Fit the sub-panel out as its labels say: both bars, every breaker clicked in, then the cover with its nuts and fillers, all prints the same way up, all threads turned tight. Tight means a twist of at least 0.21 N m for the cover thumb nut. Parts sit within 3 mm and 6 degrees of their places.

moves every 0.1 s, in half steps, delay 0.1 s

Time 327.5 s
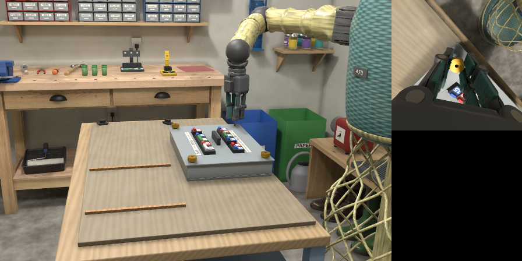C518 R536606623500600500564500423023e575527734

R504500499
R504506499
R501510497
R499514498
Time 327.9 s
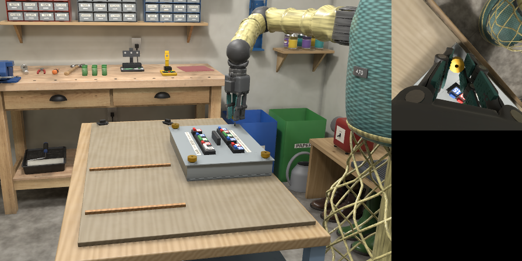C518 R536607623500600500564500423023e575527734

R500514500
R502514499
R502514499
R501512497
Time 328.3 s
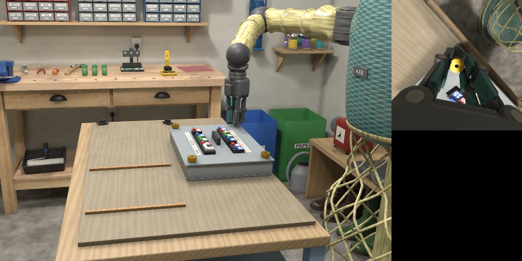C518 R536610623500600500564500423023e574528734

R501508497
hold
hold
R502498499
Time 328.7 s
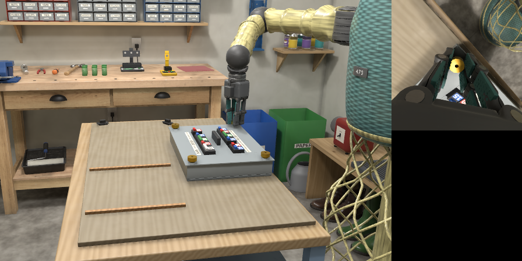C518 R536611623500600500564500423023e573528734

hold
hold
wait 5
R502502499500524500507
R502504499500550500500
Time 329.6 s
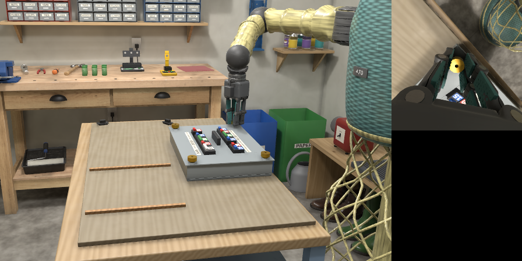C518 R536611623500600500564500423023e574528734

R502504499500576500500
R502504499500592500500
R502504499500602500500
R502504499499604498500
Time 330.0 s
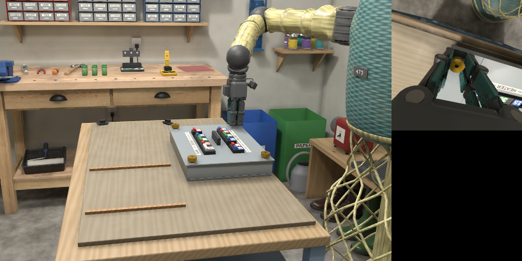C518 R536611623499600500509500400024e574528734

R502504499499602498500
R502504499500604500500
R502504499500604500500
R502504499499604498500
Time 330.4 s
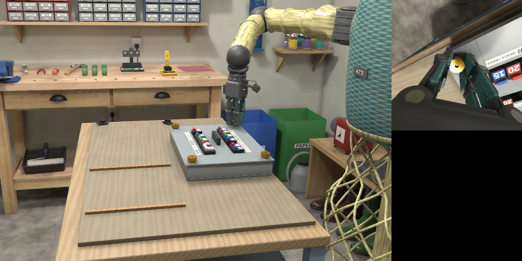C518 R536611623499600500438499422024e574527734

R502504499499602498500
R502504499499604498500
R502504499501602497500
R502504499501604497500
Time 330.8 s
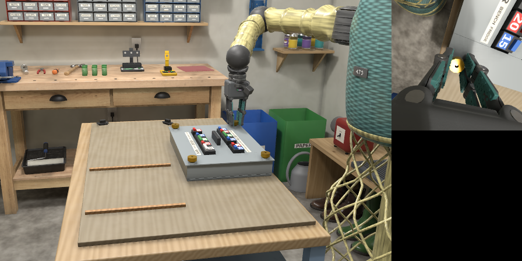C518 R536612623499600500401499486024e574527734

R502504499499604498500
R502504499499602498500
R502504499501602497500
R502504499501604497500
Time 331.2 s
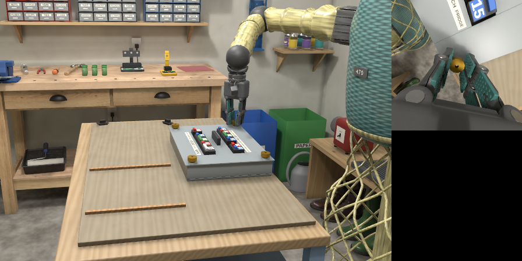C518 R536612623500600500418500557024e573527734

R502504499499604498500
R502504499500602500500
R502504499500604500500
R502504499499604498500
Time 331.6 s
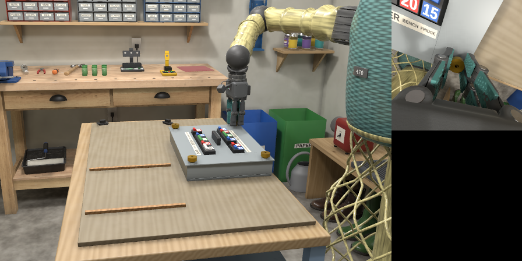C518 R536612623500600500480500598024e573527733

R502504499499602498500
R502504499499602498500
R502504499499604498500
R502504499499604498500
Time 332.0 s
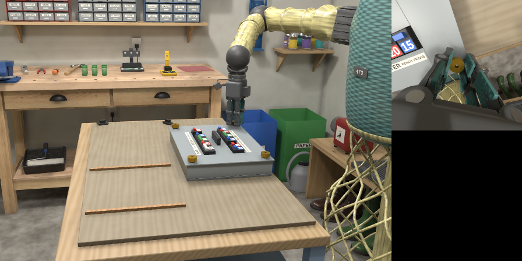C518 R536612623500600499545501589024e573526734

R502504499499602498500
R502504499502590499500
R502504499502572499500
R502504499499544498500
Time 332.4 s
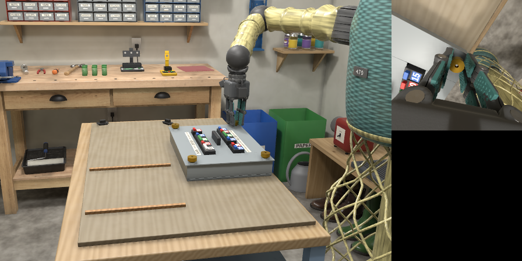C518 R536612623499600500595501531024e573526734

R502504499499520498500
hold
hold
R499500498500500500500
hold
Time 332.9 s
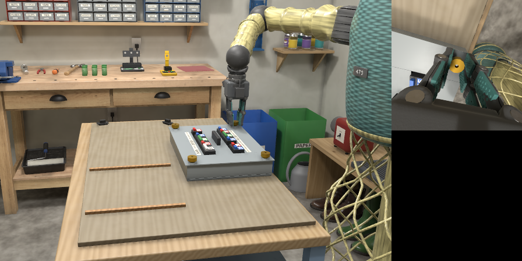C518 R536612623500600499598501517024e573526734

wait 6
R501502497500476500511
R502504499500448500500
R502504499500422500500
R502500499500404500500
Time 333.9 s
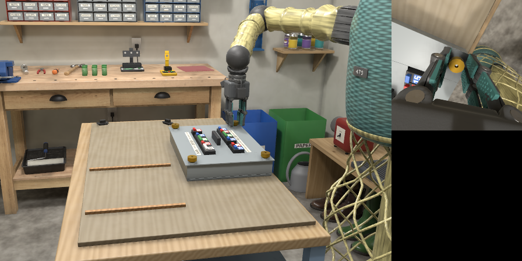C518 R536612623500600499594500535035e573526733

R501498497500396500500
R499498498500396500500
R499498498500396500500
R500498500500396500500
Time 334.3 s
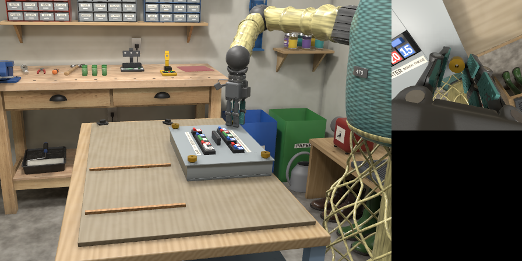C518 R536612623500600500545500589035e573525733

R502500499500394500500e501502502
R502500499500396500500
R500498500500396500500
R499498498498396501500
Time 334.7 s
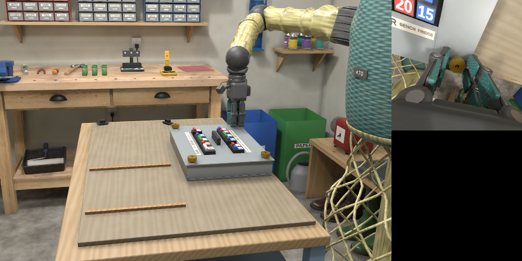C518 R536612623501600500470500595035e573526733

R501500497498396501500
R502500499501396502500
R500498500501394502500e498502501
R499498498500396500500
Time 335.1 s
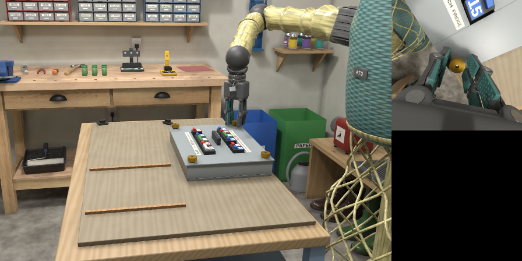C518 R536612623500600500411500546035e572525733

R502500499500396500500
R502500499500394500500
R500498500500396500500
R499498498500396500500
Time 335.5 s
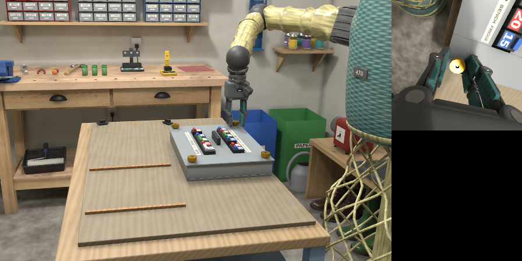C518 R536612623500600500402500480035e572525733

R501500497498396501500e503504503
R501498497498396501500
R500498500501396502500
R500498500501394502500
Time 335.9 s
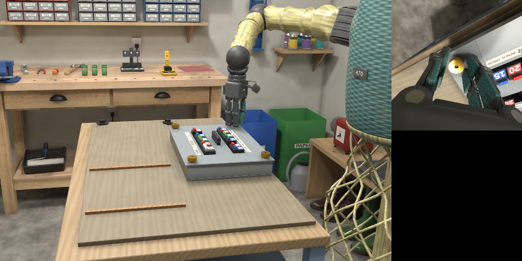C518 R536612623500600500452500412035e573525733

R500500500500394500500
R502500499500396500500
R502500499500396500500
R499498498500408500500
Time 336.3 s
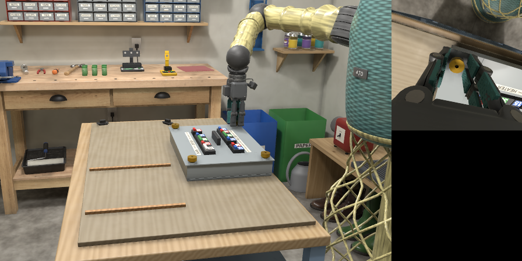C518 R536612623499600500528500404035e573524733

R499498498500428500487
R501500497500474500500
R502500499500524500500
R502498499500566500500
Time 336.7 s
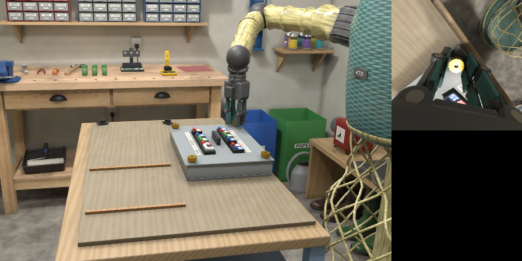C518 R536612623499600500570500429026e572523733

R502498499500592500500
R502500499500602500494
R502500499500606500500e501510504
R502500499500606500500
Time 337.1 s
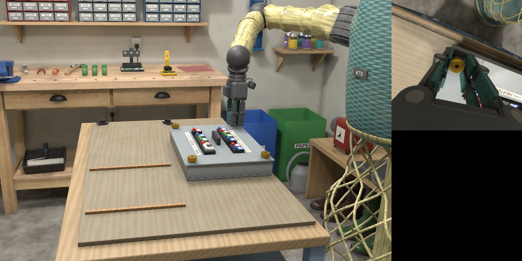C518 R536612623499600500518500402026e572523733

R502500499500604500500
R502498499500604500500
R502498499499606498500
R502500499499604498500
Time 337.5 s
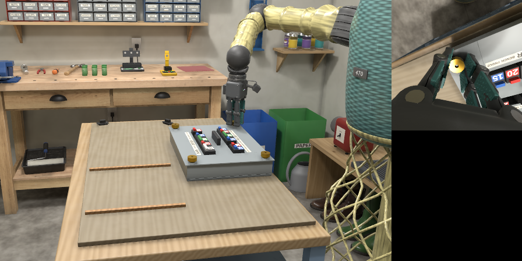C518 R536612623499600500443500418025e572524733

R502500499500604500500
R502500499502604499500
R502500499502604499500
R502500499500604500500
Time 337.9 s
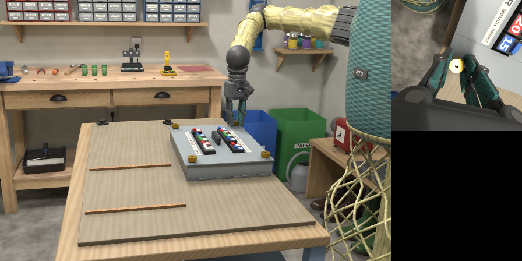C518 R536612623500600500404500472025e572524733

R502500499499604498500
R502500499499606498500e501510504
R502500499499606498500
R502500499499604498500
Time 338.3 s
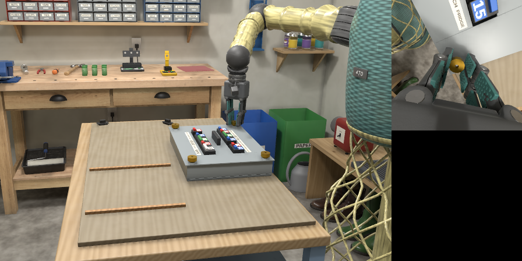C518 R536612623500600500412500547025e573525733

R502500499499604498500
R502500499499604498500
R502500499499604498500
R502500499499606498500
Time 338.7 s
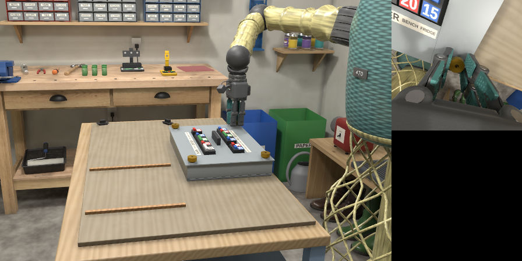C518 R536612623499600500471500596025e573525733

R502500499499606498500
R502500499499606498500
R502500499499606498500
R502500499499604498500
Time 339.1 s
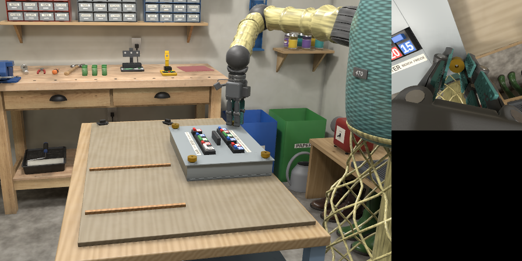C518 R536612623500600500555500583025e573525733

R502500499500596500500
R502500499500578500500
R501500497500554500500
R501500497500526500500
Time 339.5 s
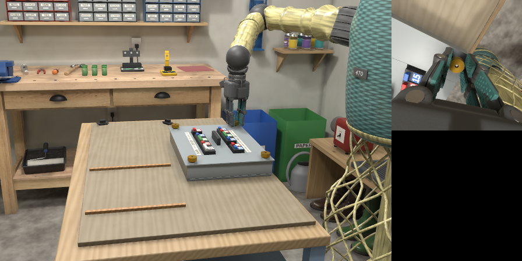C518 R536612623499600500596501529025e573525733

Re505510502
hold
hold
hold
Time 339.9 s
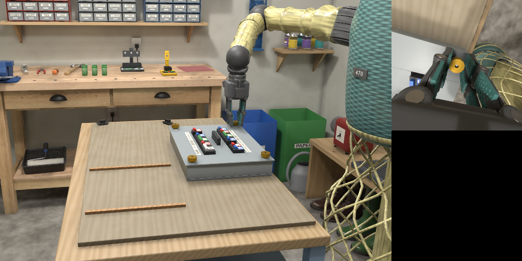C518 R536612623499600500599501517025e573526733

R502500499500474500510
R502500499500446500500
R502498499500422500500
R501498497500404500500
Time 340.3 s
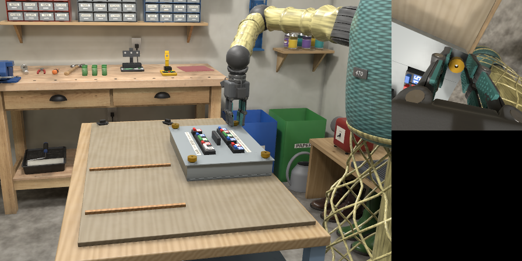C518 R536612623500600500593501535036e573525733

R499498498500396500500
R499500498500396500500
R500500500500396500500
R502498499500394500500
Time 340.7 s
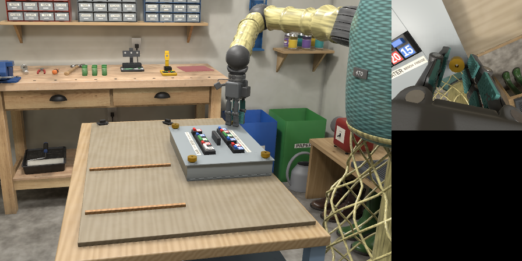C518 R536612623500600500546500589036e573525733

R502498499500396500500
R499500498500396500500
R499500498500394500500
R499498498500396500500
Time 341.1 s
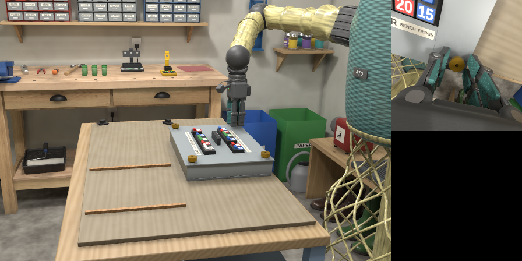C518 R536612623500600500479500598036e572524733

R502498499500396500500
R502500499498396501500
R500500500498394501500
R500498500501396502500
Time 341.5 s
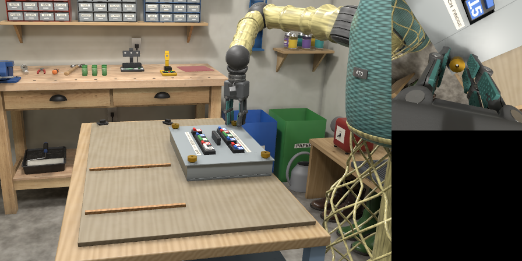C518 R536612623500600500411500546036e572523733

R501498497501396502500
R501500497500396500500
R500500500500396500500
R500498500500396500500
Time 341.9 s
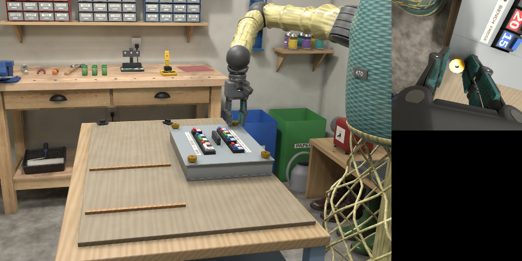C518 R536612622500600500405500470036e572522732

R502498499500396500500
R502500499500396500500
R499500498500396500500
R499498498500394500500
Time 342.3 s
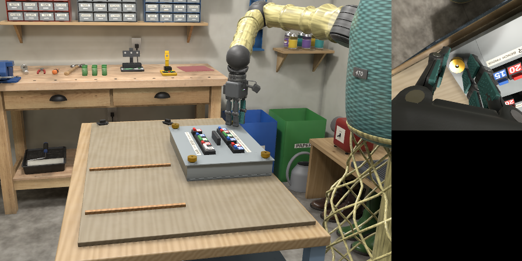C518 R536612623500600500452500412036e572521732

R500498500500396500500
R502498499498396501500
R502500499498396501500
R502500499500410500500
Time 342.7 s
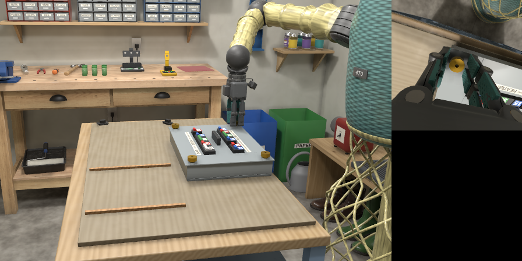C518 R536612623500600500519500402036e572520732

R499500498500428500486
R499500498500472500500
R499498498500524500500
R502498499500566500500e507528508
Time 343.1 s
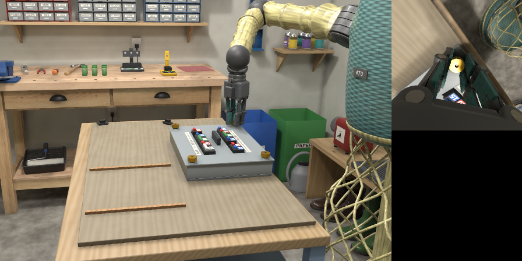C518 R536612623500600500570500429024e571520732

R502498499500590500500e511540509
R502498499500614500496
R502500499500626500500
R502500499502618499500
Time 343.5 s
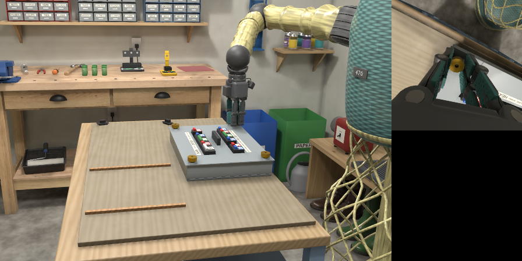C518 R536612623500600500523500403024e573524733

R502500499502608499500
R502500499500606500500
R502500499500604500500e500506500
R502498499502604499500
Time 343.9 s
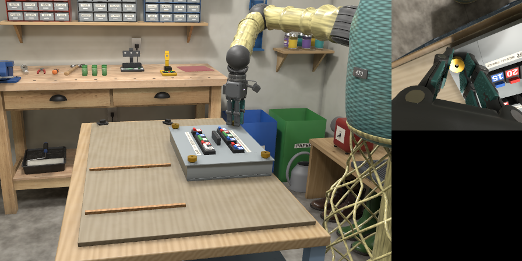C518 R536612623499600500443500418024e573524733

R502498499502604499500
R502500499499606498500
R502500499499606498500
R502500499502604499500
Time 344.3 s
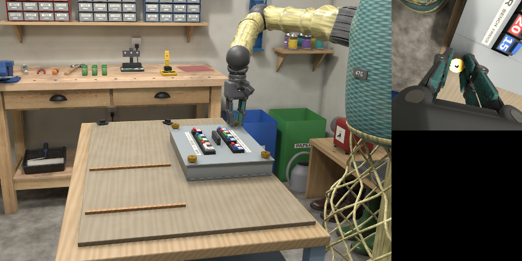C518 R536612623500600500402500481024e573525733

R502500499502604499500
R502500499499604498500e501506502
R502498499499606498500
R502498499499606498500
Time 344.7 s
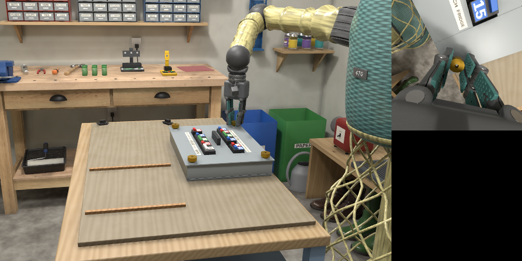C518 R536612623500600500412500547024e573525733

R502500499499604498500
R502500499499604498500
R502500499499606498500
R502500499501604497500
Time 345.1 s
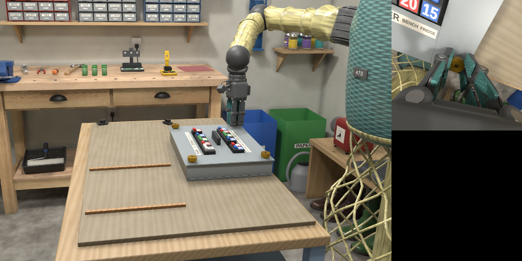C518 R536612623500600500471500596024e573525733

R502500499502604499500
R502500499500604500500
R502500499500606500500
R502498499500604500500
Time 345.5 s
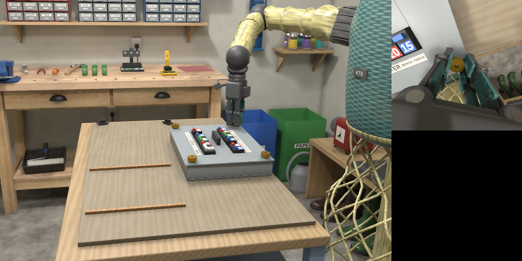C518 R536612623500600500546500589024e573525733

R502498499499596498500
R502500499499578498500
R502500499500554500500
R502498499502526499500
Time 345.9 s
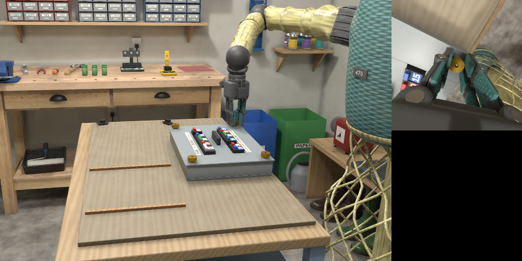C518 R536612623500600499596501529024e573525733

hold
hold
R502498499500476500511
R502498499500450500500
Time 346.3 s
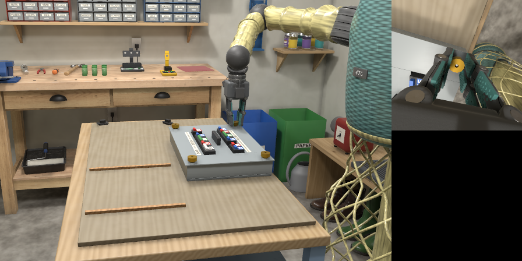C518 R536612623500600499598500518024e573525733

R501500497500424500500
R499500498500406500500
R499498498500398500500
R500498500500396500500
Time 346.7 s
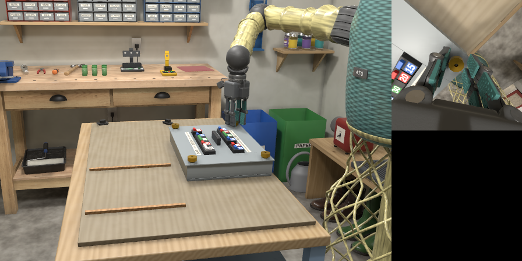C518 R536612623500600499577500564035e573524733

R502500499500396500500
R499500498500394500500
R499500498500394500500e499504503
R500500500500396500500
